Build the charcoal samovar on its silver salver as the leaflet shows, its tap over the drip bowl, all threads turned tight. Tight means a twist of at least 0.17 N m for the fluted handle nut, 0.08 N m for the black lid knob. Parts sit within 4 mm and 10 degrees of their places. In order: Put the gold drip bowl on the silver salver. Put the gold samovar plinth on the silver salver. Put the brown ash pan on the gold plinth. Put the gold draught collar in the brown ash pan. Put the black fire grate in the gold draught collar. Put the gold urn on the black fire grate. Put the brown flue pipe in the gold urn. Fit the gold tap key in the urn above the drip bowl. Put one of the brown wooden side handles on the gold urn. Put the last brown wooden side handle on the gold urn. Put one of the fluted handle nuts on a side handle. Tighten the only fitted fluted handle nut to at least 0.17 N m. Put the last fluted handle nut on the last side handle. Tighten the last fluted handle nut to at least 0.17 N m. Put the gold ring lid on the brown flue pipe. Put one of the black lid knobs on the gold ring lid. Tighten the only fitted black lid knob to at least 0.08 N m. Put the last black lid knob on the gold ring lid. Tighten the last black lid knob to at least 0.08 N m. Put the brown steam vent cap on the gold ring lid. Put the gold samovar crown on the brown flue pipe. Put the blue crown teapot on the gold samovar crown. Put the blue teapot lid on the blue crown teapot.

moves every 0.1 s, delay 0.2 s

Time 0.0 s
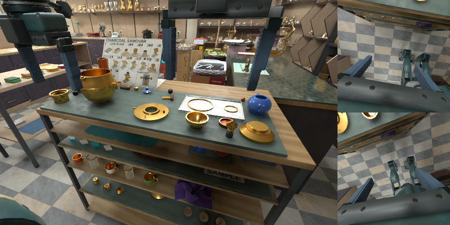C530 R515524307500600500592500462110e569488258 L441533330500600499592500462110e398493270 E522530

hold
R500498500 L500498500
R500494500e500494500 L500494500e500494500
R500489500e500488500 L500489500e500488500
R500484500e501483500 L500484500e500483500
R500479500e500480500 L500479500e500480500
R500475500e499479500 L500475500e501478500
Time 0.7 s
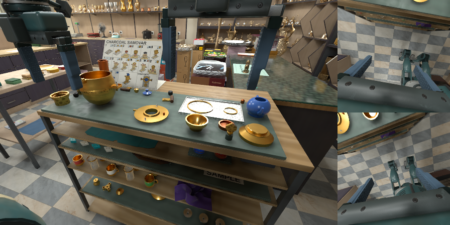C530 R515524307500600500592500462110e569489258 L441533330500600499592500462110e398494270 E522530

R500476500e499479500 L500476500e501478500
R500477500e499479500 L500477500e501479500
R500479500e499480500 L500479500e500480500
R500481500e500480500 L500481500e500481500
R500481500e500480500 L500482500e500481500
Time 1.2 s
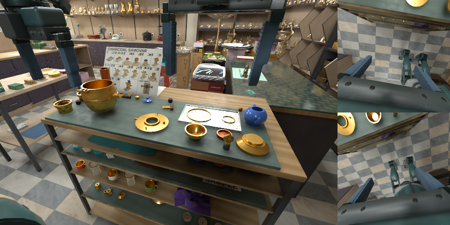C530 R515522307500600500592500462110e568489258 L441531330500600499592500462110e398494270 E522530

R500481500e501480500 L500482500e499481500
R500481500e500480500 L500480500e500480500
R500480500e500480500 L500479500e500480500
R500479500e500480500 L500480500e500480500
R500480500e500480500 L500481500e500480500
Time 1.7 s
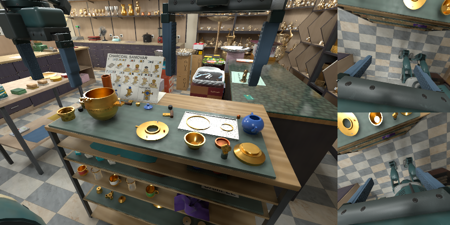C530 R515522307500600500592500462110e568489257 L441531330500600499592500462110e398494270 E522530

R500481500e500480500 L500481500e500480500
R500481500e500480500 L500480500e500480500
R500481500e500480500 L500480500e500480500
R500481500e500480500 L500480500e500480500
R500480500e500480500 L500480500e500480500
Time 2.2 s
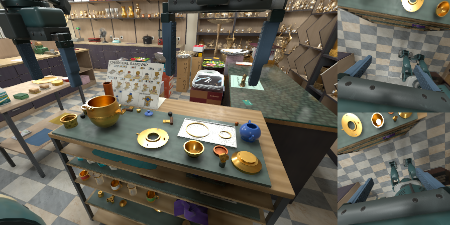C530 R515522307500600500592500462110e568488257 L441531330500600499592500462110e398493270 E522530

R500482500e501481501 L500483500e499481500
R500486500e503481501 L500487500e498482500
R500492500e502488500 L500493500e498489500
hold
hold
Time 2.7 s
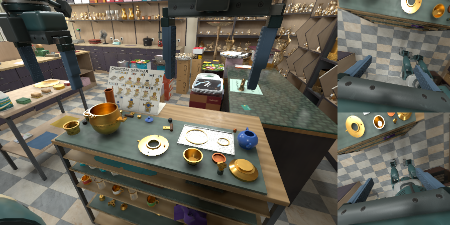C530 R515524307500600500592500462110e569489258 L441533330500600499592500462110e398494270 E522530

hold
hold
R500500500 L500499500
B502501500
B509505502
B521511505
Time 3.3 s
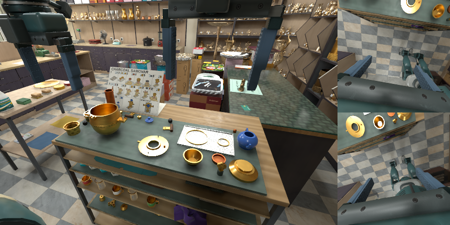C530 R515524307500600500592500462110e569488258 L441533330500600499592500462110e398493270 E522530

B533517508
B543522509
B549526511
B552528512
B553528512
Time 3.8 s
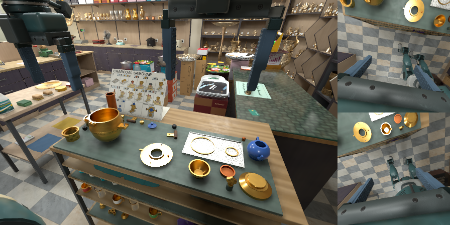C530 R515524307500600500592500462110e569488254 L441533330500600499592500462110e398493267 E522530

B550526511
B544523510
B535518508
B525513506
B513507503
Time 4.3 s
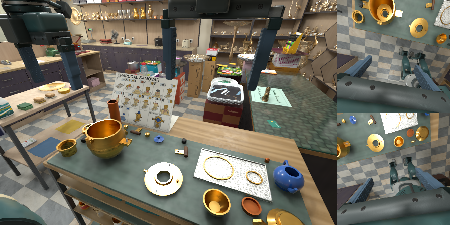C530 R515524307500600500592500462110e569488255 L441533330500600499592500462110e398493268 E522530

hold
hold
hold
hold
hold
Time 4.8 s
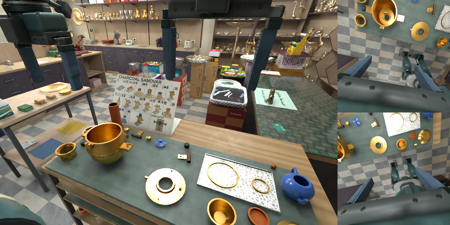C530 R515524307500600500592500462110e569488258 L441533330500600499592500462110e398493271 E522530

hold
hold
E500502
E501517
E502539
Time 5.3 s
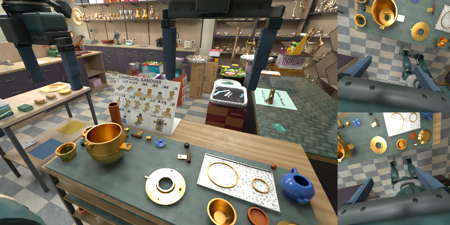C530 R515524307500600500592500462110e569488258 L441533330500600499592500462110e398493270 E522530

E503555
E503552
hold
hold
hold
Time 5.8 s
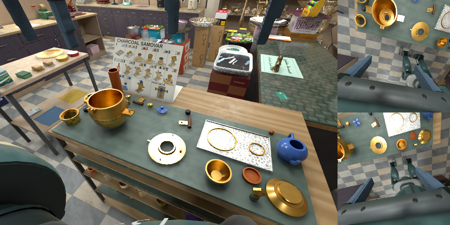C542 R516519308500600500592500461110e569483258 L442528331500600499592500461110e398488272 E523542

hold
hold
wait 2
R504516501500500500490
R509532502500499500500
R513544503500498500500e521510504
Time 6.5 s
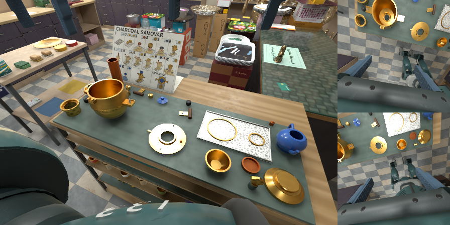C544 R516519308500600500592500461110e569482258 L442527332500600499592500460110e398488273 E523544

R514549504e521511505
R514552503500499500500e520514507
R514552503500498500500e518516508
R514552504500498500500e516517508
R514551504e514517509
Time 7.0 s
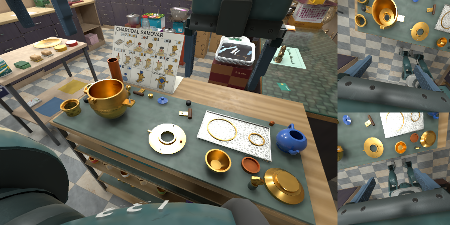C544 R523545310500600500593500463100e580488261 L442527332500600499592500460110e398487273 E523544

R514552503500498500500e513517509
R515552503e511518510
R515552504500498500500e510520511
R514552504e508522511
R514552503500499500500e507522511
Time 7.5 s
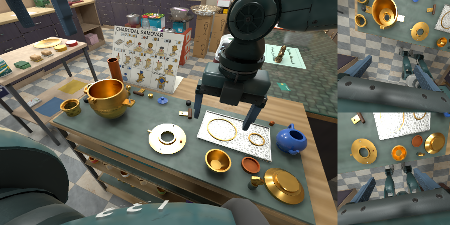C544 R531575312500600500594500466100e588498266 L442527332500600499592500460110e398488273 E523544

R515551503500498500500e506523511
R515551503
R514550503501499499500
R510542503501499499500
R505532501500499500500
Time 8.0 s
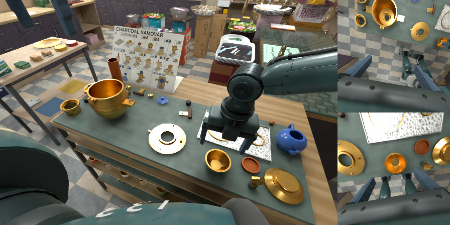C544 R539604313500600500595500469100e592511272 L442527332500600499592500460110e398488273 E523544

R502517500
hold
hold
hold
hold
R499509500e495502503
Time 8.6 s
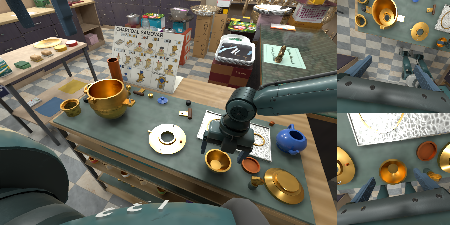C544 R541615314500600500595500470100e592520276 L442527332500600499592500460110e398488273 E523544

R498518500
R498521500
R500519500
R500512500
hold
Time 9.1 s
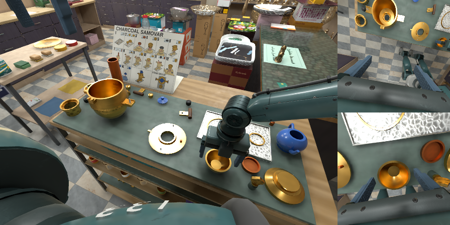C544 R540622314500600500595500470100e590522277 L442527332500600499592500460110e399487273 E523544

hold
hold
R500500500500500500460
R500500500500500500460
R500500500500500500460
R500500500500500500460
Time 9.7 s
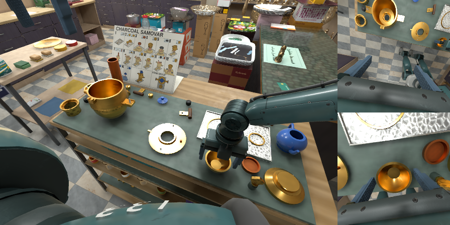C544 R540624314500600500595500470094e590524278 L442527332500600499592500460110e398487273 E523544

R500500500500500500490
R500500500500500500490
R502493501500501500490
R504481503500502500500
R514477508500505500500
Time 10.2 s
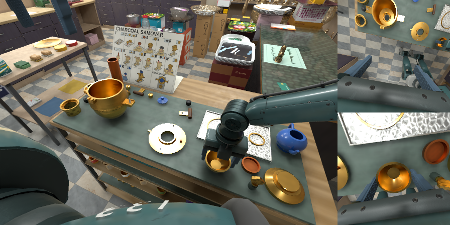C544 R540624314500600500595500470082e590524278 L442527332500600499592500460110e398487273 E523544

R528483515500511500500e513492490
R538491521500515500500e516499490
R542495523500516500500e521511490
R542497522500517500500e520515491
R543497523500517500500e512509494
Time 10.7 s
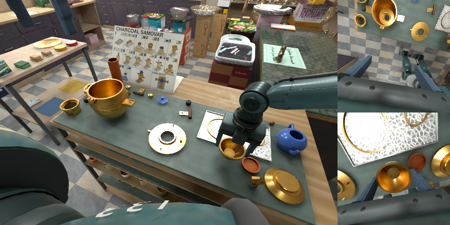C544 R554615322500600500588500453082e596521274 L442527332500600499592500460110e398487273 E523544

R542497523500516500500e508508496
R542496523501517499500e506509498
R542497523501517499500e503509500
R541496522500516500500e499510504
R534500519500513500500
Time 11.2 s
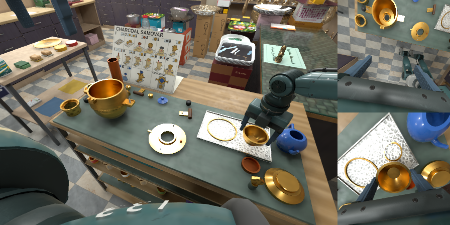C544 R577614335500600500568500427082e603527271 L442527332500600499592500460110e398487273 E523544

R522507513500509500500
R512508507501505500500
hold
R501500500
hold
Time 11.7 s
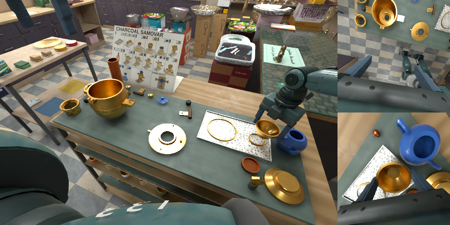C544 R591616342499600500554501416082e602534272 L442527332500600499592500460110e398487273 E523544

R500500500
R497502499499500500500
R491506498499500499500e499507502
R488509498e500509501
R490509498e500507501
R493511498e498505503
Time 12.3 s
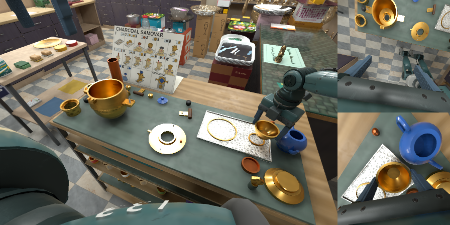C544 R589617342500600500554500416082e602535273 L442527332500600499592500460110e398487273 E523544

R497513499
R500510500
R500505500
hold
hold
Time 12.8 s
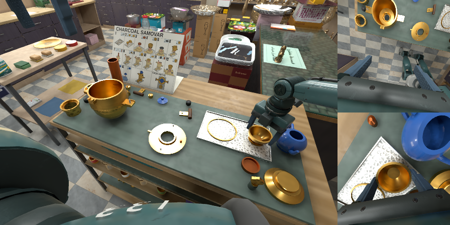C544 R586623341500600500554500416082e602539274 L442527332500600499592500460110e398488273 E523544

hold
R500501500499500500515
hold
R500501500500500500500
hold
R500492500
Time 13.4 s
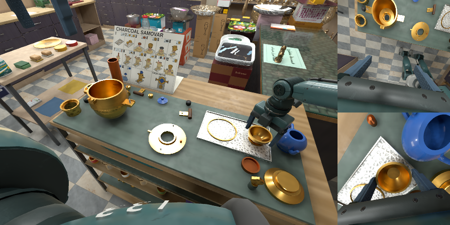C544 R586624341500600499554499416095e601539274 L442527332500600499592500460110e398488273 E523544

R500479501
R500472493500499500500
R501474479500496500500
R503482466500492500500e524477474
R504491455500490500500e527479468
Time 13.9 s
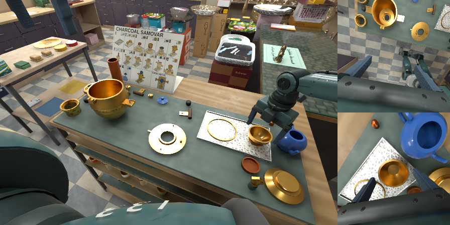C544 R586616340501600499555499416097e603534272 L442527332500600499592500460110e398488273 E523544

R504496450500489500500e527482464
R503497448499488501500e528493461
R503497448499488501500e527502460
R503497449500489500500
R503502456500491500500
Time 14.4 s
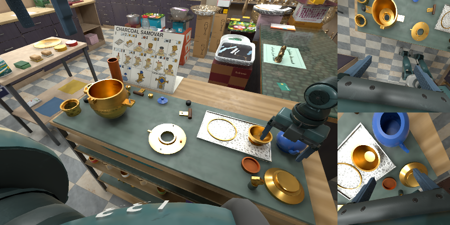C544 R588610316501600500569500428097e618525254 L442527332500600499592500460110e398487273 E523544

R502510471499494500500e513513477
R501511486499496500500e508516489
R501507495
hold
R500500500
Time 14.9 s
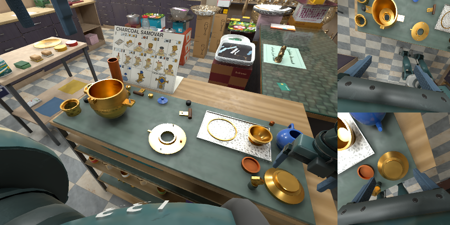C544 R589612297500600501579500439097e627529238 L442527332500600499592500460110e398488273 E523544

hold
R500505501499500500483
R500514503
R500521504
R500522502
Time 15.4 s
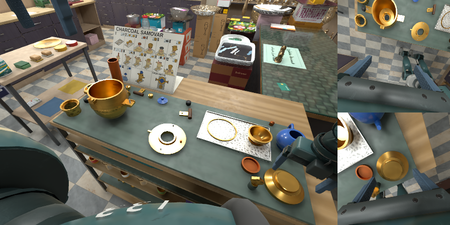C544 R590615297500600500580500439091e627530238 L442527332500600499592500460110e398488273 E523544

R500517500
hold
R500501501
hold
R500500500
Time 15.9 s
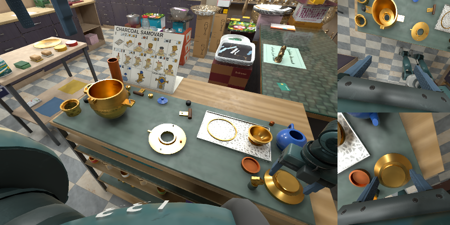C544 R590623297500600499580500439080e627534241 L442527332500600499592500460110e398488273 E523544

R500500500500500500460
R500500500500500500460
R500500500500500500460
R500500500500500500460
R500500500500500500490
R500500500500500500490
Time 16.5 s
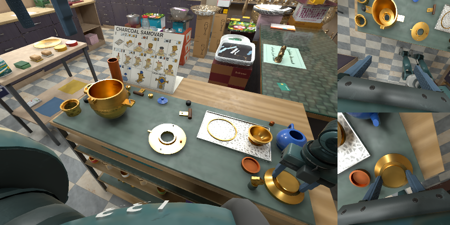C544 R590623298500600499580500440060e627534241 L442527332500600499592500460110e398488273 E523544

R500492500500501500490
R499477502
R495465509501501500500e497482500
R490461518500503500500
R485468529500505500500
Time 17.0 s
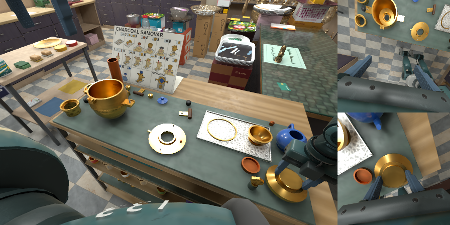C544 R589617298500600500579500439060e627533240 L442527332500600499592500460110e398488273 E523544

R480481540500506500500
R476492546500507500500
R475497547501508500500e471502542
R475500547501508500500e468502539
R475500548501508500500
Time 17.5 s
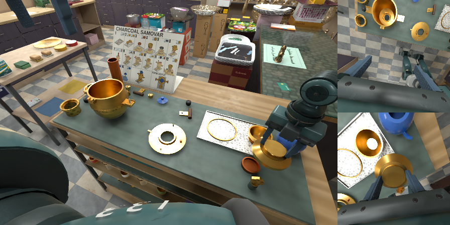C544 R579605318500600499572499430060e618527255 L442527332500600499592500460110e398487272 E523544

R476500547501508500500
R476499547500508500500
R477501546500508500500
R478505544501507499500
R483511535501506499500
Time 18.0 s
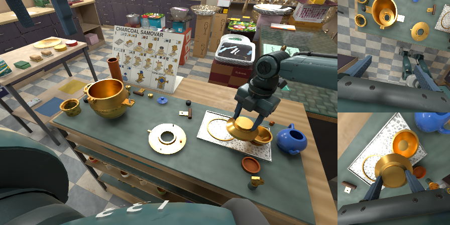C544 R565606344500600498560499420060e597532276 L442527332500600499592500460110e398487273 E523544

R490519519
R497519507501501500500
R501510502
hold
hold
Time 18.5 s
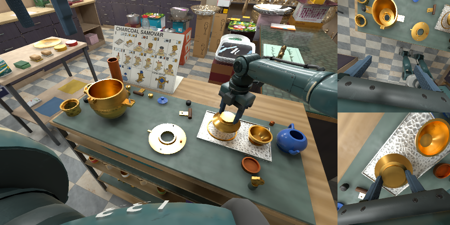C544 R558614356500600499554500416060e578543285 L442527332500600499592500460110e398487273 E523544

R496503498
R493507495
R493509495499500500500e498499500
R495508496e497500501
R497508498
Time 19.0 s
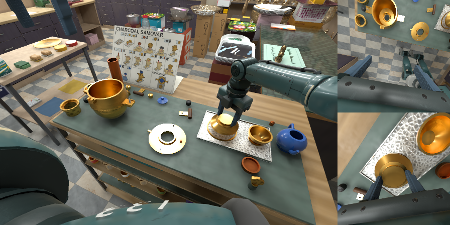C544 R556617355500600500554500416060e578544285 L442527332500600499592500460110e398488273 E523544

R499510499
R500506500
R499502500
hold
hold
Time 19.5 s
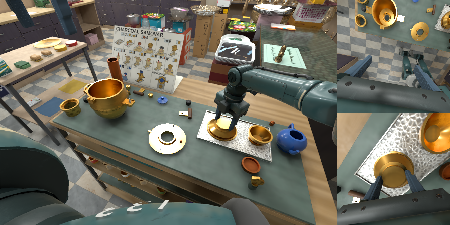C544 R555621354500600499554499416060e577546286 L442527332500600499592500460110e398487273 E523544

hold
R500500500500500500516
hold
hold
hold
R500494500
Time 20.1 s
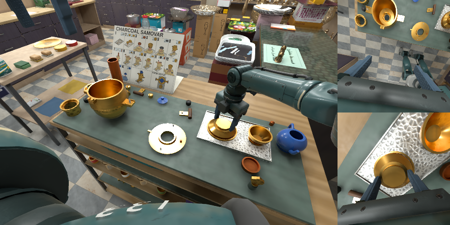C544 R555621355500600499554499416074e576546286 L442527332500600499592500460110e398487273 E523544

R500481500
R503477492500498500500
R509484476500494500500
R514493463500491500500
R516500457500490500500e544481476
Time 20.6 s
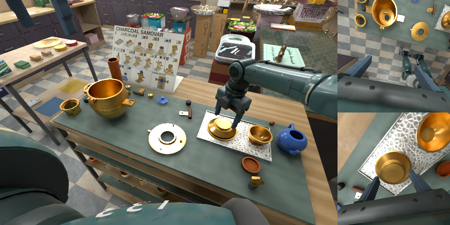C544 R555615353500600499555499417076e580542285 L442527332500600499592500460110e399487273 E523544

R516503456500489500500e540484474
R516504455500489500500e536486473
R516504455500489500500
R517504455500489500500
R514507463499491500500
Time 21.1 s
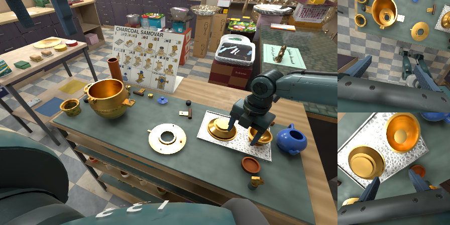C544 R564615331501600500570500429076e603532272 L442527332500600499592500460110e398488273 E523544

R508513477499494500500
R504513489
R501507496
hold
hold
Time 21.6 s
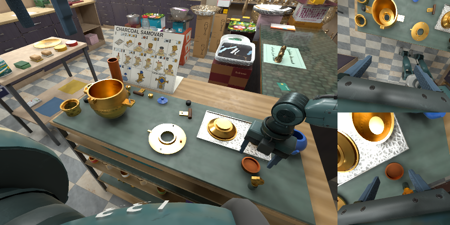C544 R570619314500600500579500439076e614532262 L442527332500600499592500460110e398488273 E523544

hold
R500510500
R499520499
R499523499
R500521499e497508504
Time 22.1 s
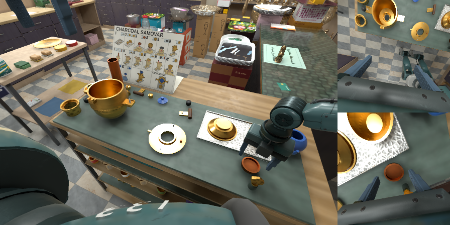C544 R570623314500600500579500439076e614533262 L442527332500600499592500460110e398487273 E523544

R501513500
hold
hold
hold
R500500499500500501460
R500500499500500501460
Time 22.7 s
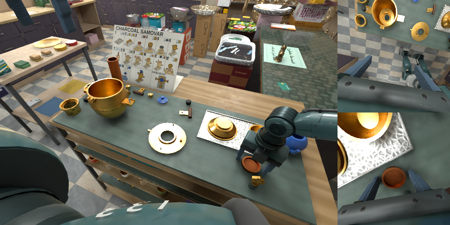C544 R570629314500600500579500439076e612536264 L442526332500600499592500460110e399487273 E523544

R500500500500500500460
R499500500500499500460
R500500500500500500490
R500500500500500500490
R500498501500500500490
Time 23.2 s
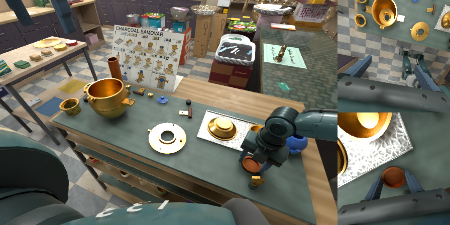C544 R570629314500600500580500439056e613536264 L442526332500600499592500460110e399487273 E523544

R499488503
R498477507500502500500
R495476520500505500500
R491480535500508500500
R488485542500510500500
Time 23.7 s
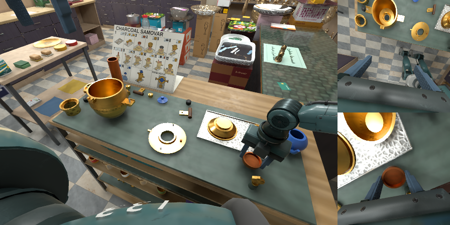C544 R569622316500600500578500437056e613534263 L442526332500600499592500460110e399487273 E523544

R488488544500510500500e470501526
R488488544500510499500
R488488544500510499500
R488489544501511500500
R490490542501510500500
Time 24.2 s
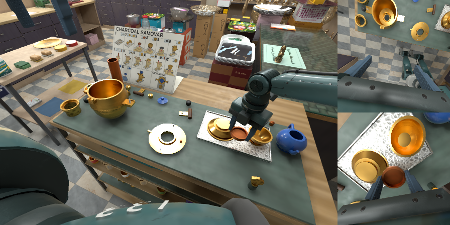C544 R563615340500600499565499424056e598535276 L442527332500600499592500460110e398487273 E523544

R493498530501507500500
R495505519501505500500
R499505509
hold
hold
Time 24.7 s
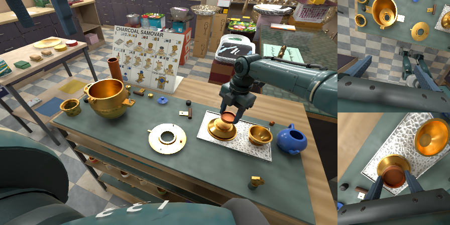C544 R558614356500600499554500416056e579542285 L442527332500600499592500460110e398487273 E523544

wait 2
R500500500
R498502499
R494506497
R493509496500500499500
R494510497
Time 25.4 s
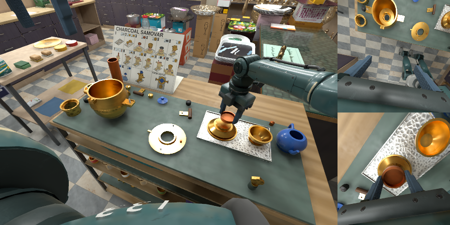C544 R558614356500600500554500416056e578543285 L442527332500600499592500460110e398487273 E523544

R496509498
R498508499
R499505500
hold
R500501500
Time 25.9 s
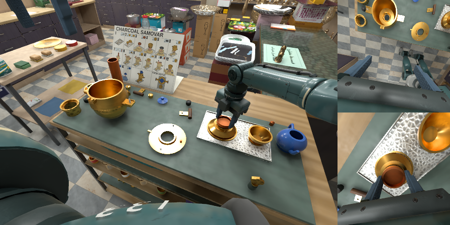C544 R555619355501600500554500416056e578545285 L442527332500600499592500460110e398487273 E523544

hold
hold
R500501500499500500516
hold
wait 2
R500494500
